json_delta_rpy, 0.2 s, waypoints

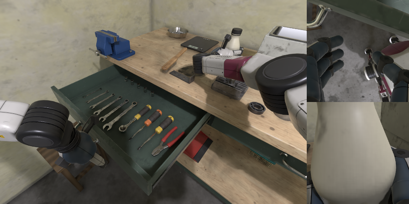R 874 -423 984, 54 -84 -5, -84 -54 -1, 12, tips 0 -20 142, 23 10 143, 0 10 143, -23 10 144. L 454 170 828, 18 -10 -98, -50 -86 0, 46, tips 0 33 144, 23 -31 147, 0 -31 146, -23 -31 146. Camera 216 -4 1283, 74 -4 -67, -6 -100 0

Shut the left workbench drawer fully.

{"right": {"position": {"x": 0.1, "y": -0.1, "z": 0.1}, "grip": 0.05, "thumb": {"thumb_x": 0.0, "thumb_y": 2.0, "thumb_z": -0.5}}, "left": {"position": {"x": 8.0, "y": -8.5, "z": 0.0}, "thumb": {"thumb_x": 0.0, "thumb_y": 0.5, "thumb_z": -0.1}, "index": {"index_x": 0.0, "index_y": 0.0, "index_z": 0.1}, "middle": {"middle_x": 0.0, "middle_y": 0.3, "middle_z": -0.1}, "ring": {"ring_x": 0.0, "ring_y": -0.5, "ring_z": 0.2}}}
